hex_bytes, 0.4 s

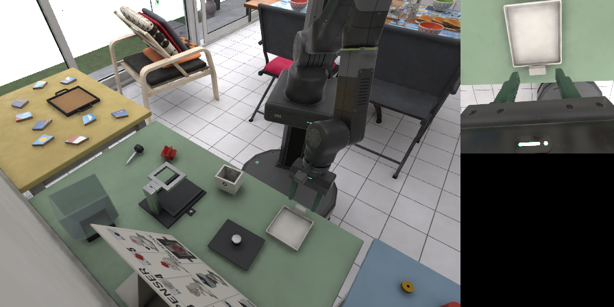R 202 657 466, -10 98 -14, -81 0 59, 60. Camera 724, -1 70 71, 100 1 0

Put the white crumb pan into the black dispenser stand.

7CB7FD9637DE7FE7FA753
